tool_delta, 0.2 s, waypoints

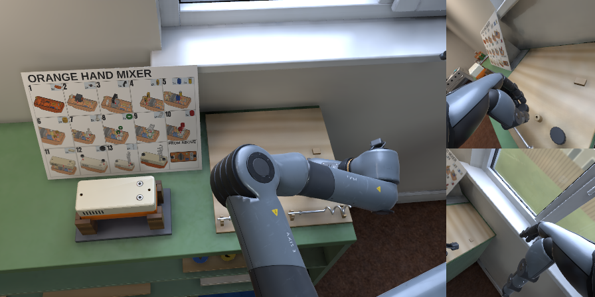R 523 606 579, 0 100 0, -40 0 92, 96, tips 17 -13 122, 29 106 123, 6 107 125, -18 107 121. L 259 928 487, -3 100 3, 93 4 -35, 17, tips 17 -28 123, 25 -61 124, 6 -61 124, -13 -40 61. Camera 1011, 3 84 53, 100 -4 0

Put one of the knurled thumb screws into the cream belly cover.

R501501500500500499500t500500500i500500500 L479460488500500501485t501483496i499508497m500508497r500500497
